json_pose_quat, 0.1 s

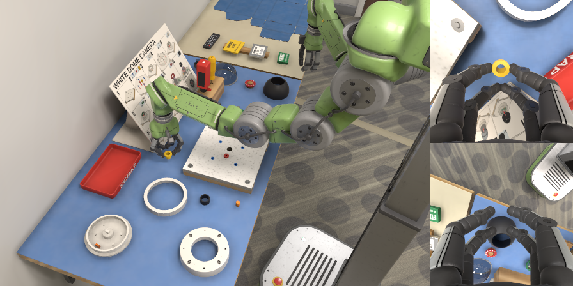R 404 -386 130, 0 1 -100, -64 77 1, 17, tips 18 -17 147, 18 17 146, -18 16 146, -18 -16 146. L 611 246 58, 1 0 -100, 59 81 1, 22, tips 18 18 146, 18 -20 146, -18 -6 146, -18 6 146. Base. Camera -27 900 1042, 38 -57 -72, -82 -57 2
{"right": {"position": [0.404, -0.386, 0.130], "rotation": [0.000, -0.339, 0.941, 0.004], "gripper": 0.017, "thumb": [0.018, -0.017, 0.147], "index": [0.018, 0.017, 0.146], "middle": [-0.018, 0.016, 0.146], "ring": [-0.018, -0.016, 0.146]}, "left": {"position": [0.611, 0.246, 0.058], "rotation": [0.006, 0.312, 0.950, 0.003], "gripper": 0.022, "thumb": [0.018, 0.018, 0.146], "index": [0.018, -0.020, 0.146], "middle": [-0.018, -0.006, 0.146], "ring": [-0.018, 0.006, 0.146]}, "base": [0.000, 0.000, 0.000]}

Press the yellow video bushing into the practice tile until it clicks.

{"right": {"position": [0.403, -0.387, 0.130], "rotation": [0.001, -0.339, 0.941, 0.004], "gripper": 0.018}, "left": {"position": [0.583, 0.217, 0.069], "rotation": [0.002, 0.382, 0.924, 0.000], "gripper": 0.007, "thumb": [0.018, 0.013, 0.145], "index": [0.018, -0.014, 0.144], "middle": [-0.018, -0.001, 0.144], "ring": [-0.018, 0.001, 0.144]}}
